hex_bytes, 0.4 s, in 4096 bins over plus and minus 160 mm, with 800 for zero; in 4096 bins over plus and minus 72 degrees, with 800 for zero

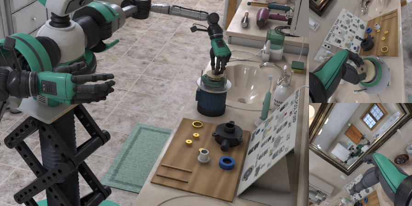R -128 492 963, 74 4 67, 67 -6 -74, 96, tips 15 -12 123, 21 106 124, 4 106 125, -13 107 122, -28 104 102. L 303 871 1761, -1 100 1, -34 -1 94, 25, tips 16 -26 124, 24 -67 125, 6 -67 125, -10 -42 56, -22 -42 51. Base. Camera 1077, 2 51 86, 100 -4 0

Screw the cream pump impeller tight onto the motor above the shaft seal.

8008008008008008000008008008008008008008008008008008008008008008007EC80D7E67FF7F1CDBE8E8008008008008008008008008008057EA7F7800800800800800800
